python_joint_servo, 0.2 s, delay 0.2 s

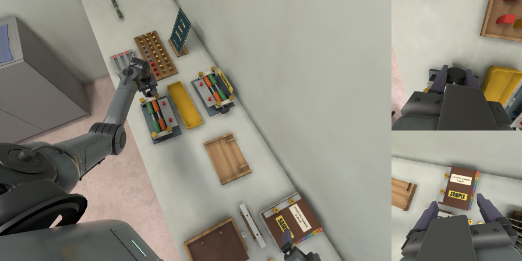R joints -34 -7 24 135 -43 -61 24, 331 -301 201, 57 0 -82, 0 -100 0, 94. L joints 18 18 34 56 -17 -78 43, 453 578 48, 3 4 -100, 90 -44 1, 43. Torso joints 595. Base. Head 42 69. Camera 202 37 903, 27 24 -93, 66 -75 0
right.servo_j([-0.586, -0.117, 0.412, 2.361, -0.753, -1.064, 0.421])
right.gripper.move(0.094)
left.servo_j([0.309, 0.318, 0.591, 0.982, -0.294, -1.356, 0.751])
left.gripper.move(0.043)
torso.move(0.595)
base.move(0.000, 0.000, 0.000)
head.move(0.725, 1.200)

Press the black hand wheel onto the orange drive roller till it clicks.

right.servo_j([-0.585, -0.116, 0.416, 2.363, -0.763, -1.065, 0.430])
left.servo_j([0.309, 0.315, 0.589, 0.969, -0.290, -1.346, 0.751])
left.gripper.move(0.033)
